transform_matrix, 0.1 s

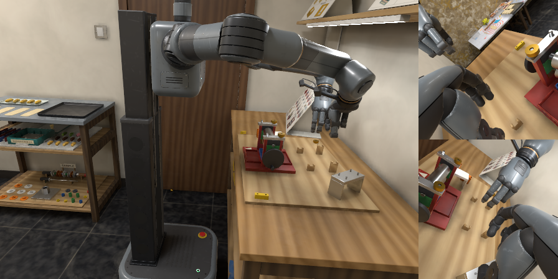R 569 -212 987, 1 1 -100, 26 97 1, 28, tips 18 16 108, 27 77 109, 6 44 75, -13 40 66. L 586 -7 943, 0 -1 -100, 20 98 -1, 47, tips 17 -15 123, 26 -79 124, 6 -79 124, -13 -40 67. Base. Camera 214 -1068 1283, -4 93 -37, 100 6 4
right matrix: -0.967 0.255 0.006 0.569 0.255 0.967 0.006 -0.212 -0.004 0.008 -1.000 0.987; gripper: 0.028; thumb: 0.018 0.016 0.108; index: 0.027 0.077 0.109; middle: 0.006 0.044 0.075; ring: -0.013 0.040 0.066
left matrix: -0.981 0.195 0.000 0.586 0.195 0.981 -0.010 -0.007 -0.002 -0.009 -1.000 0.943; gripper: 0.047; thumb: 0.017 -0.015 0.123; index: 0.026 -0.079 0.124; middle: 0.006 -0.079 0.124; ring: -0.013 -0.040 0.067
base: 0.000 0.000 0.000

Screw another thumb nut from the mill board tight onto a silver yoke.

right matrix: -0.967 0.255 0.005 0.570 0.255 0.967 0.005 -0.212 -0.004 0.007 -1.000 0.987; thumb: 0.017 0.017 0.108; index: 0.026 0.076 0.109; ring: -0.013 0.040 0.067
left matrix: -0.998 -0.057 0.002 0.607 -0.057 0.998 -0.009 0.042 -0.002 -0.009 -1.000 0.919; index: 0.027 -0.079 0.124; ring: -0.013 -0.040 0.066
